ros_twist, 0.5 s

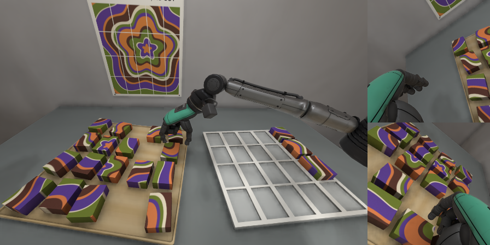R 522 -58 78, 0 -1 -100, 27 96 -1, 40, tips 15 9 124, 15 85 125, 6 43 74, -10 40 66, -21 40 59. L 444 386 225, 0 0 -100, -100 -1 0, 96, tips 15 12 123, 21 -106 124, 4 -106 125, -13 -107 122, -28 -104 102. Base. Head -10 23. Camera 181 -16 387, 81 -16 -56, -17 -98 4

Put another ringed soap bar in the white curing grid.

right_twist: {linear: {x: -0.003, y: 0.026, z: -0.018}, angular: {x: 0.00, y: 0.01, z: -0.01}}
right_gripper: {position: 0.040}
right_thumb: {thumb_x: 0.000, thumb_y: 0.000, thumb_z: 0.000}
right_index: {index_x: 0.000, index_y: 0.000, index_z: 0.000}
right_middle: {middle_x: 0.000, middle_y: 0.000, middle_z: 0.000}
right_ring: {ring_x: 0.000, ring_y: 0.000, ring_z: 0.000}
right_little: {little_x: 0.000, little_y: 0.000, little_z: 0.000}
left_twist: {linear: {x: 0.000, y: 0.000, z: 0.000}, angular: {x: 0.00, y: 0.00, z: 0.00}}
left_gripper: {position: 0.096}
left_thumb: {thumb_x: 0.000, thumb_y: 0.000, thumb_z: 0.000}
left_index: {index_x: 0.000, index_y: 0.000, index_z: 0.000}
left_middle: {middle_x: 0.000, middle_y: 0.000, middle_z: 0.000}
left_ring: {ring_x: 0.000, ring_y: 0.000, ring_z: 0.000}
left_little: {little_x: 0.000, little_y: 0.000, little_z: 0.000}
cmd_vel: {linear: {x: 0.000, y: 0.000}, angular: {z: 0.000}}
head: {pan: 0.00, tilt: 0.00}
